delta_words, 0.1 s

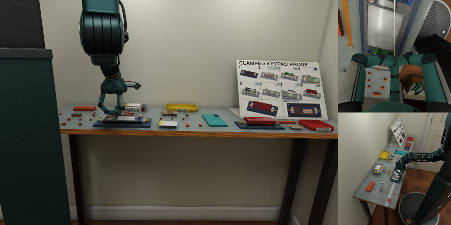R -213 250 813, -5 100 -1, -24 -3 -97, 0, tips 0 -9 137, 8 5 137, -5 3 136. Base. Camera 296, 1 28 96, 100 -3 0

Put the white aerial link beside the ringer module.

R up 3 tipaway 0t500511493i486492489m510494490 B500500500
